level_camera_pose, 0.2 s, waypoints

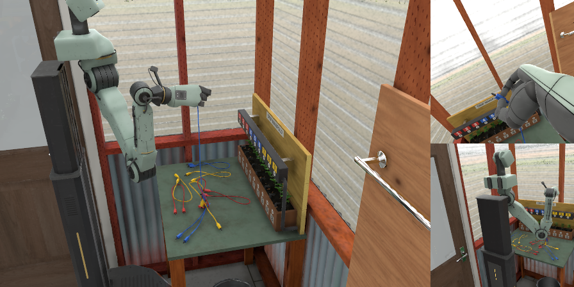R -67 524 1455, 39 45 80, 92 -15 -36, 0, tips 23 42 128, 25 67 130, 8 54 76, -14 52 67. Base. Camera 1121, -1 45 89, 100 2 0
R483631614539545580592485464000t500500500i500500500m500500500r500500500 B500500500

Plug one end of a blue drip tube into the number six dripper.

R482626614537542583593483468000t503520489i504481487m500500501
